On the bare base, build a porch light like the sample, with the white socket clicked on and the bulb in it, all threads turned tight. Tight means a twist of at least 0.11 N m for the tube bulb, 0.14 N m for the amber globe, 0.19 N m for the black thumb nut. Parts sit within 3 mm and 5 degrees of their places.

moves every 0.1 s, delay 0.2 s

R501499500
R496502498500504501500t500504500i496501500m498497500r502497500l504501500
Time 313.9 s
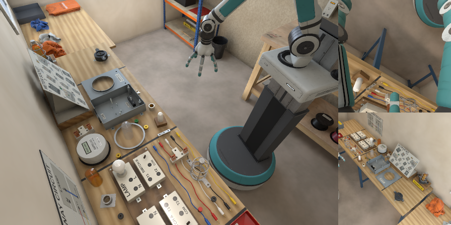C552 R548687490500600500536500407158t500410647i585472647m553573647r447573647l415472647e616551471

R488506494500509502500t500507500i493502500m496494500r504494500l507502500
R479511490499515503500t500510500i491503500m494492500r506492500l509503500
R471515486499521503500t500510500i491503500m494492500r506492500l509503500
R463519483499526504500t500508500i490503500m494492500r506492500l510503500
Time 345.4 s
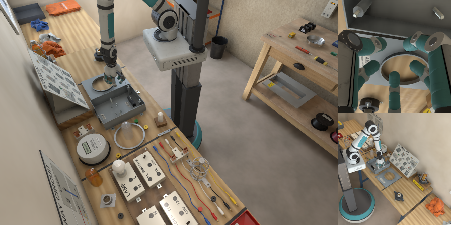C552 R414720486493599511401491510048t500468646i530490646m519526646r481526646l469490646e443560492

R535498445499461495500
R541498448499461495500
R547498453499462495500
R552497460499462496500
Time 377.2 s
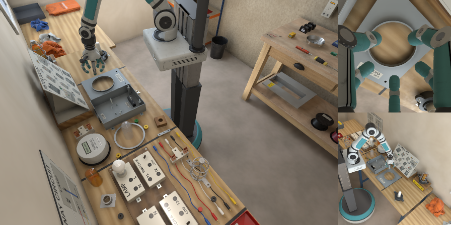C552 R381704492487599493450500587067t500458647i540487646m524533647r475533647l461487647e443556506

R514502438504459506500
R514502438504460506500
R515502438504461506500
R515502438504461506500
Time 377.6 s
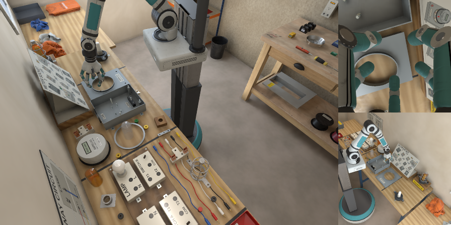C552 R386706468484598490413491548067t500458647i540487646m524533647r475533647l461487647e445557496

R514501438505462506500
R514501438505463506500
R514502439505463507500
R515502439505463507500
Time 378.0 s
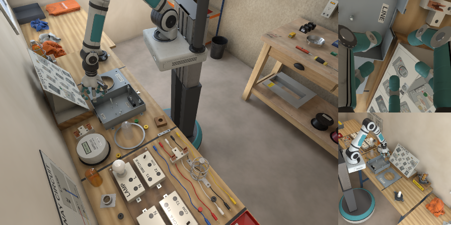C552 R393707437482598488403480484067t500458647i540487646m524533647r475533647l461487647e449562479

R515501439505464507500
R515501439505466507500
R514502439506466507500
R514502439506467507500
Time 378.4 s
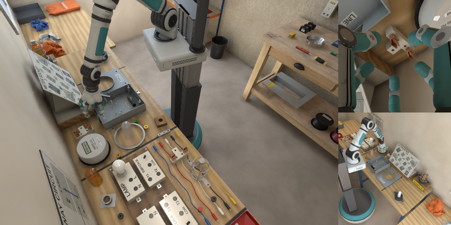C552 R398708413479597486424475440067t500458647i540487646m524533647r475533647l461487647e452566470

R514501439506467507500
R515501439506468507500
R515501439506468507500
R514501440506469507500
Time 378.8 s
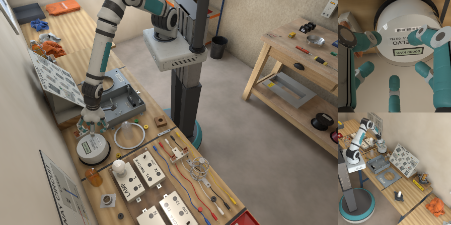C552 R404709386476596485466477409067t500458647i540487646m524533647r475533647l461487647e456576457

R513501444505472507500
R512501450504475507500
R510501458504479506500
R509500466503483505500
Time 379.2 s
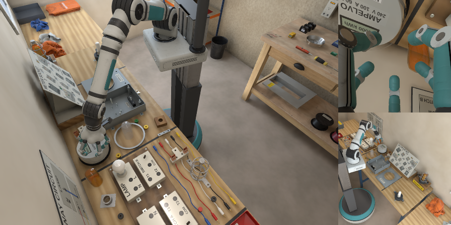C552 R410710357474595483516487402067t500458647i540487646m524533647r475533647l461487647e461592443

R507500475502487503500
R505500483502491502500
R503500492501495501500
hold
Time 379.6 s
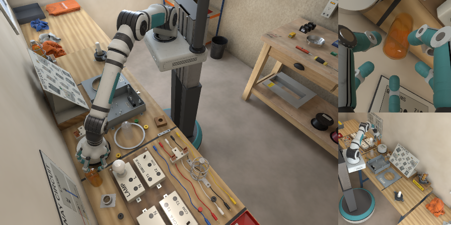C552 R414711343472594481539493408067t500458647i540487646m524533647r475533647l461487647e463602438

hold
R500498502
R500498501
R495501498
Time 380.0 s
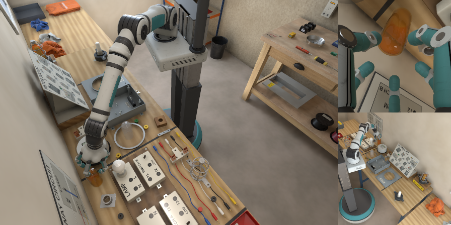C552 R414711341472594481542494410067t500459647i540487646m524533647r475533647l461487647e463603438

R489503495
R486504494
R487504494
R493509497
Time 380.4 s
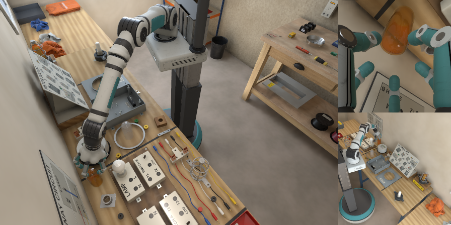C552 R411712339472594481542494409067t500459647i540487646m524533647r475533647l461487647e461609437

R498514500
R500519501
R500522501
R501524502
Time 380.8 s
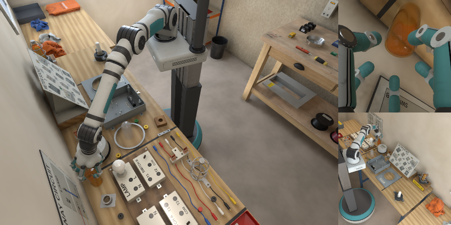C552 R408718337473594481542494409067t500459647i540487646m524533647r475533647l461487647e460616435

R501522502
R501517502
R501511502
R501505502
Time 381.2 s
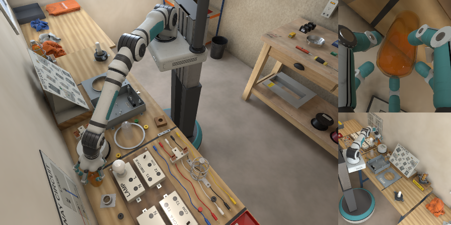C552 R408728337472594481542494409067t500459647i540487646m524533647r475533647l461487647e459624435

hold
hold
hold
hold
hold
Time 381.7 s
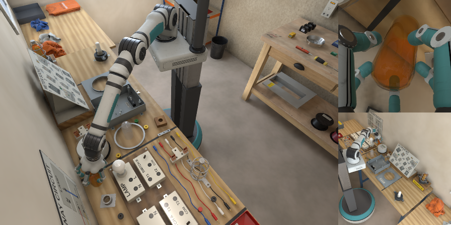C552 R408730337472594481542494409067t500459647i540487646m524533647r475533647l461487647e459626435

R500498503
R500498504
hold
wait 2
Rt500502500i498501500m499498500r501499500l503501500
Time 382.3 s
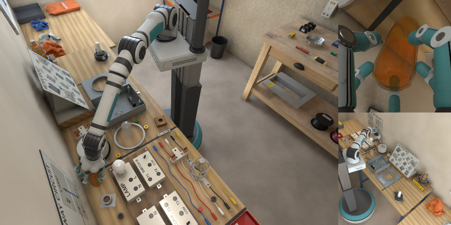C552 R408730338472594481542494409067t500459647i540487646m524533647r475533647l461487647e459625435

Rt500505500i495501500m497495500r503496500l505502500
Rl505502500
Rt500505500i496501500m499498500r503496500l505502500
Rt500505500i496502500m500500499r503496500l505501500
Rt500505500i500501500r501500500l501500500
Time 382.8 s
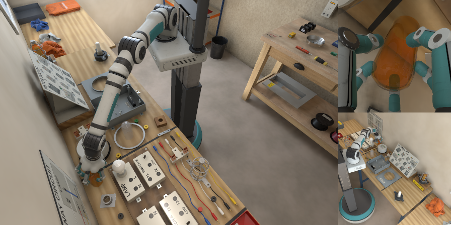C552 R408730338472594481542494409058t500464646i536488647m522530647r478530647l465489647e459625435

Rt500505500
Rt500503499i493502498m495494498r504494498l507502497
Rt500507496i486504495m491488495r509487494l515505494
Rt500512494i480506492m487482492r513481491l520506491
R501496502m488484493r512483492l519507492
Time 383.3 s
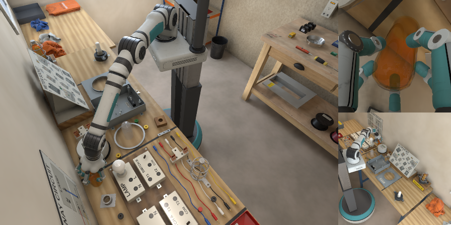C552 R408730338472594481542494409056t500467647i535489647m522531646r478531647l467489647e459625435

R501489502500499501500l517507493
R501479502500497501500
R501467502501496501500l517508493
R500457503502495501500
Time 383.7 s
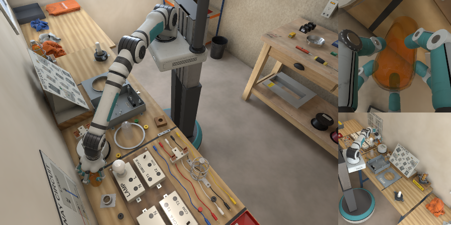C552 R408729338472594481543494410053t500468646i534489646m521529646r479528646l469489646e459623435

R499449509502493502500
R497448519502493502500
R495458534502495501500
R492471547502496501500
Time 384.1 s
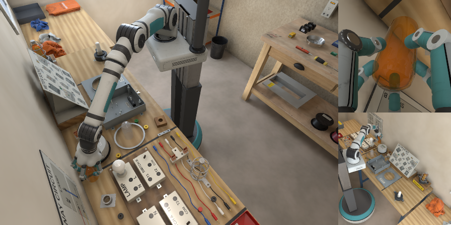C552 R407710340471594480551498414053t500468646i534489646m521529646r479528646l469489646e460602439

R490483557502496501500
R489490562502497501500
R489494564502498500500
R489495564501498500500m489484493l516509494
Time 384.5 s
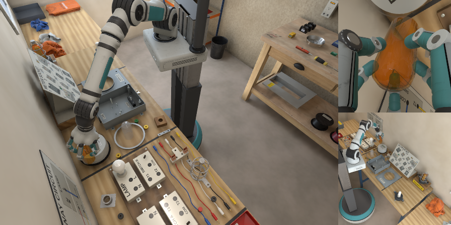C552 R403699361471594481557501418053t500468646i534489646m521529646r479528646l469489646e459581451

R489496565501498500500
R489497565
R489496564502499501500
R489496564
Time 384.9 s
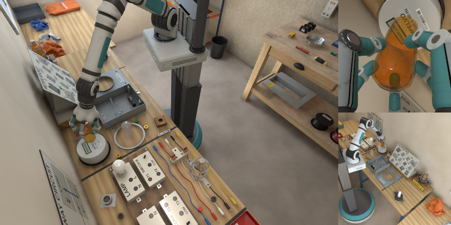C552 R398698388472594481559501419053t500468646i534488646m522529646r480529646l469490646e457567464

R489496564
R488496565500501500500i482508492m488485493l516508493
R488496565500502500500
R489496565500502499500
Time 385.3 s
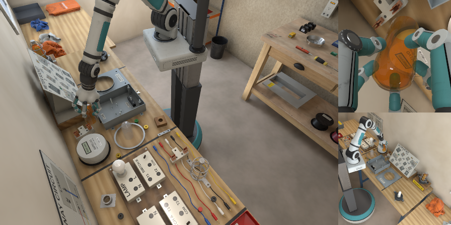C552 R394697412471594482560503420053t500468646i534488646m522529646r480529646l469490646e456561474

R489496564500503499500
R488496564500503500500
R488497564500503500500
R489497565500504499500
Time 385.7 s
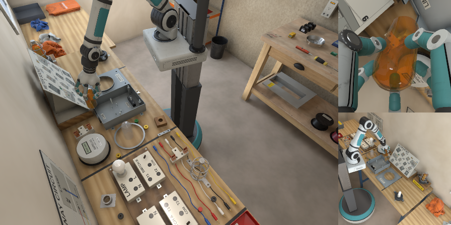C552 R389696439471594482557502418053t500468646i534489646m522529646r480529646l469490646e455555488

R489496566500505499500
R489496566499505500500
R488497565499505500500
R488497565499505499500
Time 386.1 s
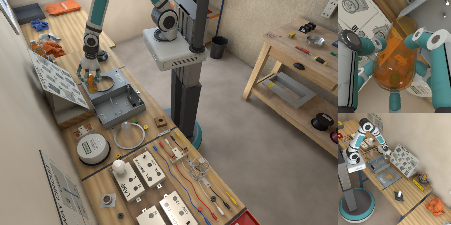C552 R383694470471594483551500414053t500468646i534489646m522529646r480529646l469490646e454551503

R489498565499505499500
R489497565499506500500
R489497564499506499500
R489497564499505499500
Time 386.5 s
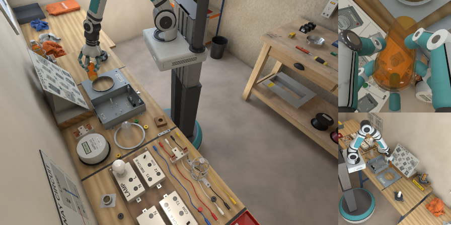C552 R378693498471594483544497410053t500468646i534489646m522529646r480529646l469490646e453550515

R489497564500505499500
R489497564500505500500
R489497564500505500500
R489497564499504500500
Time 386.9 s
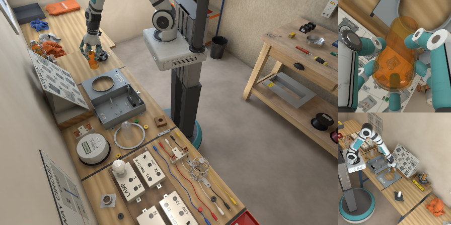C552 R373692525471594483537495407053t500468646i534489646m522529646r480529646l469490646e451552526

R489496564500503500500i482508492l515509493
R489496563500503500500
R490496563500503500500
R490497562
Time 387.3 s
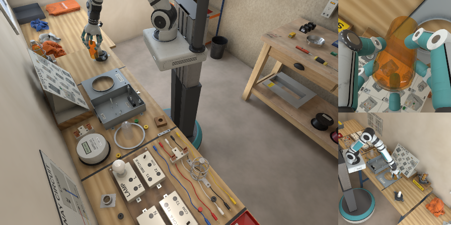C552 R367691553470594484532494405053t500468646i534489646m522529646r480529646l469490646e447556538

R490497558501501500500
R491497552
R493496544
R494497536
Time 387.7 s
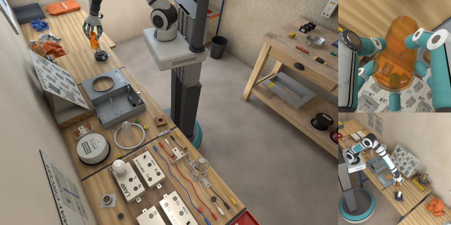C552 R362691579470594484530493405053t500468646i534489646m522529646r480529646l469490646e444563549

R496498527
R498498519
R500498510
hold
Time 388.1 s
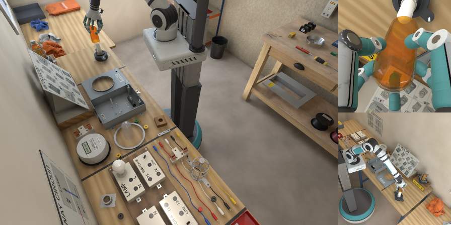C552 R360690594470594484530494405053t500468646i534489646m522529646r480529646l469490646e442568556

hold
R501498499
hold
R501499499
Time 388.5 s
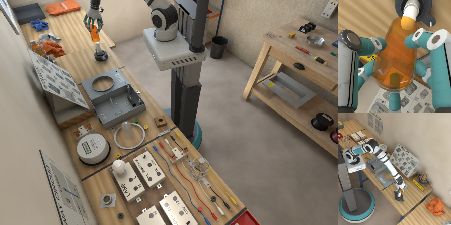C552 R359690595470594485530494405053t500468646i534489646m522529646r480529646l469490646e442568556

R501502498500500499500
R501505497500500498500
R501506497500500497500
R501508498500500497500
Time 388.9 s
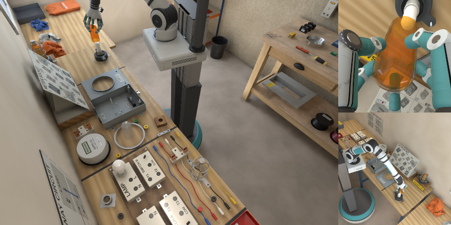C552 R359691595470594485530494405053t500468646i534489646m522529646r480529646l469490646e442568556

R501514499t501511496i481509492m487485493
R501522499
R502532499
R502536499
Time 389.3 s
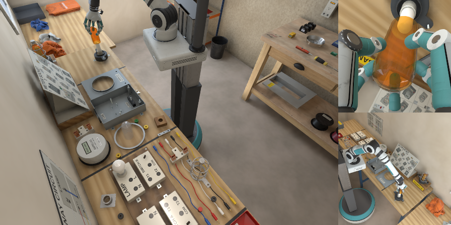C552 R359695595474595485529493405053t500468646i534489646m522529646r480529646l469490646e439571557

R502534499
R501527500t501510496m488484493l514510494
R501519500
R502512499
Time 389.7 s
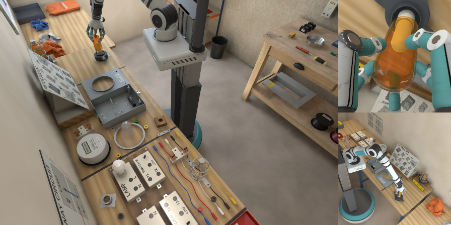C552 R359712595474595484529492405053t500468646i534490646m521530646r479529646l469490646e433581561

R502507499
R502504499
R501504500
R501504500
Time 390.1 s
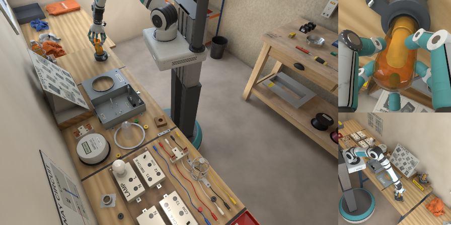C552 R359718595474595484529492405053t500468646i534490646m521529646r479529646l468491646e432584562

hold
hold
R502500499500514500500
R502500498500528500500
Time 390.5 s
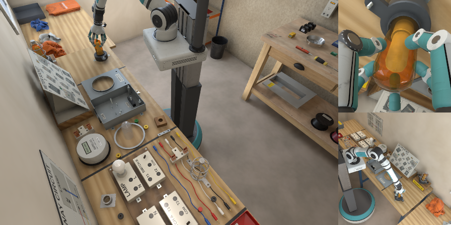C552 R359719595474595485529493405053t500469646i534490646m521530646r479529646l468491646e431585563

R503500498500534500500
R503500498500534500500
R502500497500532500500
R502500497500530500500
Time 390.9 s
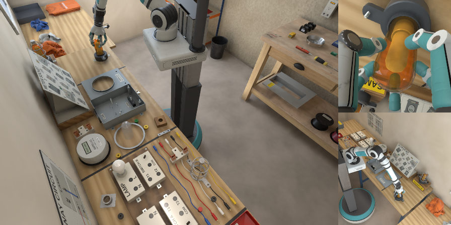C552 R360719595470595496491493401053t500469646i534490646m521530646r479530646l468491646e432581559

R502500497500527500500t501510496m487483492
R501500498500524500500
R501500498500522500500
R501499498500521500500t501510496m488484493r511483492l514508494
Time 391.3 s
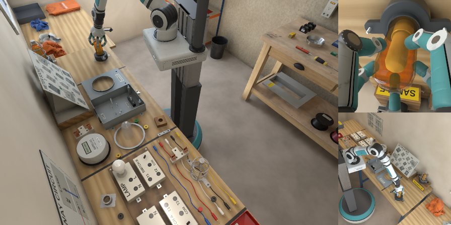C552 R360719594470595507455493411053t500469646i534490646m521530646r479529646l468491646e431579556

R501500498500520500500
R501500498500520500500
R501499498500518500500
R501499499500511500500t501510496m487483492
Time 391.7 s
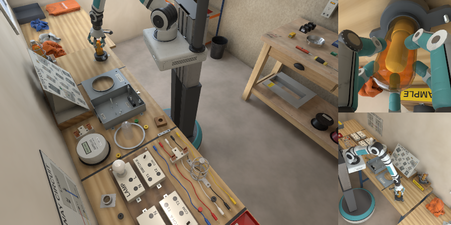C552 R360719594474595516429493430053t500469646i534490646m521530646r479529646l468491646e430578553

hold
Rt501510496m488484492l514509494
hold
R501500499t501506497i488506495m492489495r507488495l509506496
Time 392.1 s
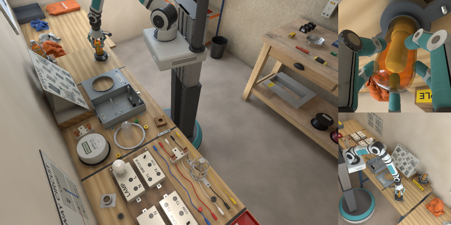C552 R360719594477595520418493443053t500469646i534490646m521530646r479529646l468491646e429578552

Rt500501499i497501499m498497499r502497499l502501499
Rt500499500i501500500m500501500r500501500l499500500
Rm500501500
Ri501500500m501501500r500501500
R501500499500499500500t500499500r500501500l499500500
Rt500496500i503499500m502503500r498503500l497499500
Rt500496500i504499500l496499500
R501498500500498500500i503500500m501501500
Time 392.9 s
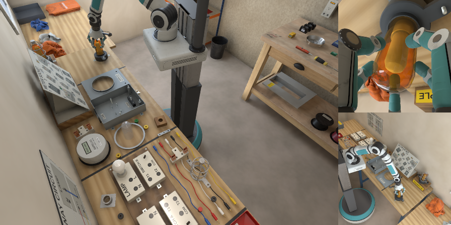C552 R360719594477595520419493442058t500466646i536489646m522531647r478531647l466490647e429579552

R501498500499490499500t500498500i501500500r500499500l498499500
R501498501498483498500t500498500i499500500
R502499501498480497500
R501499501498476496500t500499501
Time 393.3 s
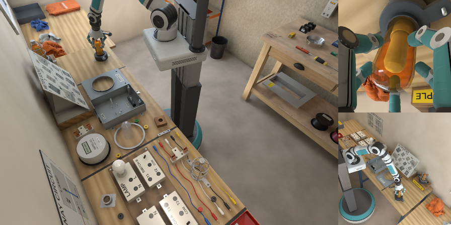C552 R360719594476596517425493434064t500462646i539488646m524533647r476533647l462488647e429579553

R500499501498472495500
R500499501499469495500
R500499500499467495500
R500498500500466494500
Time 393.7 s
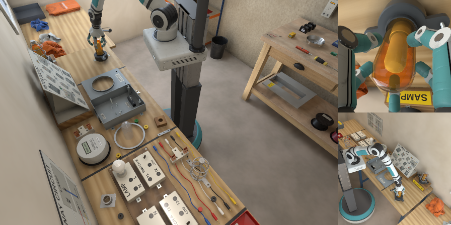C552 R360719594478597507448495415064t500460647i538488646m524533647r477532647l462488647e430580555

R500498500501465494500
R500498500501465495500
R500499499502466495500
R501499499503466495500
